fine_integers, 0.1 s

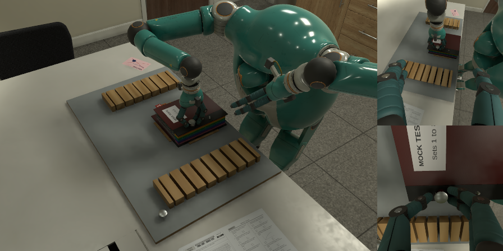R 359 -95 93, -1 0 -100, -100 9 1, 28, tips 0 -23 145, 12 22 147, -12 22 146. L 325 144 328, 5 -71 -70, -100 -6 -1, 126, tips 0 75 145, 12 -74 147, -12 -74 147. Base. Camera 983 644 947, -47 -57 -67, -77 64 0
35898,-9478,9277,21173,-23121,-94,2808,0,-2304,14483,1152,2210,14650,-1152,2218,14631,32481,14442,32797,18115,-17119,7661,12610,0,7514,14545,1151,-7406,14655,-1152,-7406,14654,0,0,0

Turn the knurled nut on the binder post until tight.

35822,-9418,9277,25976,-17533,-67,1597,0,-1404,14583,1151,1710,14650,-1152,1818,14631,32487,14454,32805,18115,-17118,7663,12610,0,7515,14544,1152,-7408,14653,-1151,-7408,14653,-16,3,0
